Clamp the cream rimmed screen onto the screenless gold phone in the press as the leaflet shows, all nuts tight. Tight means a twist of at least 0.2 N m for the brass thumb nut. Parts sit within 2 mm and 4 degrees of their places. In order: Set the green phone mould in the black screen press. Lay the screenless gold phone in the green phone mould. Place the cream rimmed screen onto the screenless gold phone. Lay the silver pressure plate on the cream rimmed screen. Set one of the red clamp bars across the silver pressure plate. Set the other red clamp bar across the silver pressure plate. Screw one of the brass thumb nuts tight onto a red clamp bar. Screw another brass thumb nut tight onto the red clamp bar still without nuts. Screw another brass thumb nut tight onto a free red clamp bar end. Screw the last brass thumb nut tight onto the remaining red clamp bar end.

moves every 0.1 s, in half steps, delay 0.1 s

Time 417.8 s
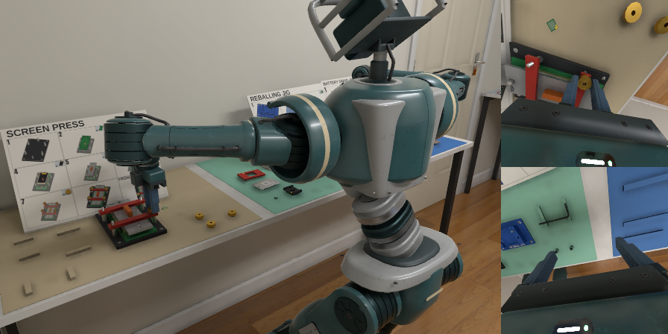C522 R603609605500600500582500557110e665560563 L433629490500600500558501418024e448555419

L501500498500616500500
L501500498500614500500e501498498
L501500498500614500500
L501500498500614500500
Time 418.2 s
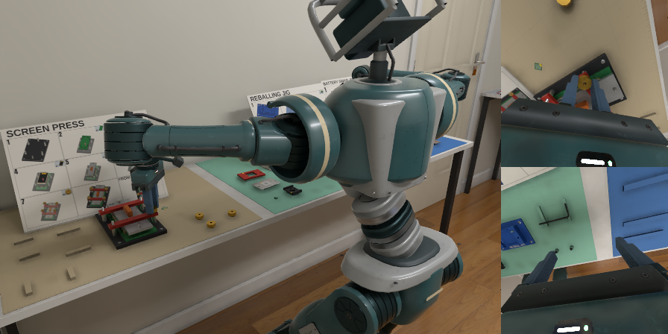C522 R603609605500600500582500557110e665560563 L433629490500600501473501404024e448555419

L501500498500614500500
L501500498500614500500e500500500
L501500498500614500500
L501500498500614500500
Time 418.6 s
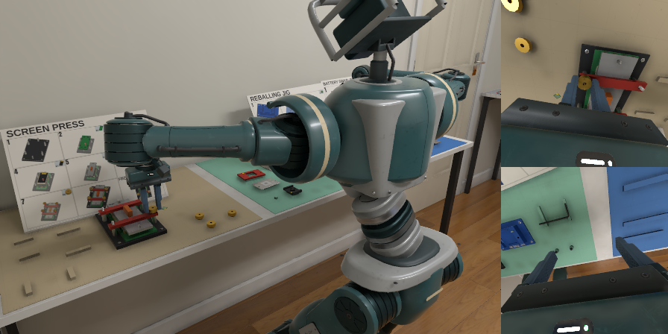C522 R603609605500600500582500557110e665560563 L433629490500600501409500459024e448555419

L501500498500614500500e501496498
L501500498500616500500
L501500498500616500500
L501500498500614500500
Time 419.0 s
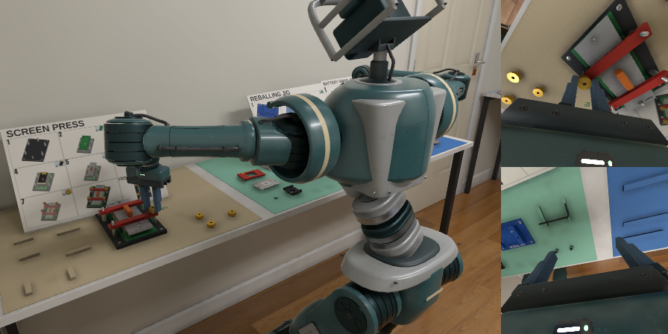C522 R603609605500600500582500557110e665560563 L433629490500600501410500544024e448555419

L499500497500614500500
L499500497500614500500e501496498
L499500497500616500500
L500500500500614500500
